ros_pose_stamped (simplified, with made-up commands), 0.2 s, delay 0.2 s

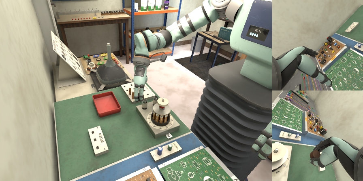R 485 -129 178, -1 0 -100, 65 76 -1, 22, tips 12 21 104, 20 55 105, 6 57 106. L 397 244 316, 0 0 -100, -100 0 0, 81, tips 13 10 103, 18 -89 104, 3 -90 105. Base. Camera 715 301 562, -36 -72 -59, -90 43 2
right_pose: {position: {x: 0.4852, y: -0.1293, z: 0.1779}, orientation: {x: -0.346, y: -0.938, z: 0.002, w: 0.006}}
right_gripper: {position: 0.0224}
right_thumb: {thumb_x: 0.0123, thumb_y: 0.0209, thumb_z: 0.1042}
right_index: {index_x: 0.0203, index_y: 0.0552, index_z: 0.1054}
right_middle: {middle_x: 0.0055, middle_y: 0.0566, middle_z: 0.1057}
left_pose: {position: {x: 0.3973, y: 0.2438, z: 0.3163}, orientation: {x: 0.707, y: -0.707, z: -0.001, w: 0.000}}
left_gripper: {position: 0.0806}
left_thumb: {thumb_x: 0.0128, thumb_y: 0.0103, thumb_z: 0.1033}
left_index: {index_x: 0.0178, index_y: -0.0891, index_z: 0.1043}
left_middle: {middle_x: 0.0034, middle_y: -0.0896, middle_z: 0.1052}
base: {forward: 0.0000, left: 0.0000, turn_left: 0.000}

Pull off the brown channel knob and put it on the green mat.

right_pose: {position: {x: 0.5663, y: -0.1480, z: 0.1112}, orientation: {x: -0.347, y: -0.938, z: 0.001, w: 0.001}}
right_gripper: {position: 0.0074}
right_thumb: {thumb_x: 0.0133, thumb_y: 0.0352, thumb_z: 0.1003}
right_index: {index_x: 0.0194, index_y: 0.0489, index_z: 0.1035}
right_middle: {middle_x: 0.0052, middle_y: 0.0486, middle_z: 0.1028}
left_pose: {position: {x: 0.3970, y: 0.2440, z: 0.3165}, orientation: {x: 0.707, y: -0.707, z: -0.001, w: 0.000}}
